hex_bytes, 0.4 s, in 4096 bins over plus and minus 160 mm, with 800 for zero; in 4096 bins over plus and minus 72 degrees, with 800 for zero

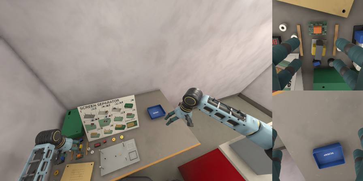R 258 526 283, 0 100 0, -100 0 0, 112, tips 19 -66 131, 19 66 131, -19 66 131, -19 -66 131. L -408 672 161, 0 100 0, -96 0 -28, 49, tips 19 33 131, 19 -33 131, -19 -33 131, -19 33 131. Base. Head 0 43. Camera 793, 0 68 73, 100 0 0

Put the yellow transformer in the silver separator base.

80080080080080080000080080080080080080080080080080080080069082A9828008068588D4800800800800800800800800800800800800800800800800800
